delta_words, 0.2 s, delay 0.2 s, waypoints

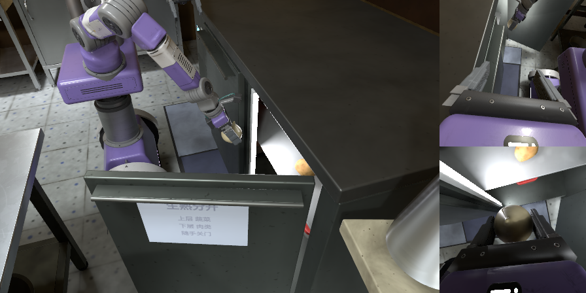R 20 693 867, 47 87 12, 23 1 -97, 72. L -147 424 1323, 24 63 -73, -97 8 -25, 94. Camera 1321, -3 65 76, 100 4 0

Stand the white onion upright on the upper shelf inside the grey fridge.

R down 19 near 1 close 8 L down 19
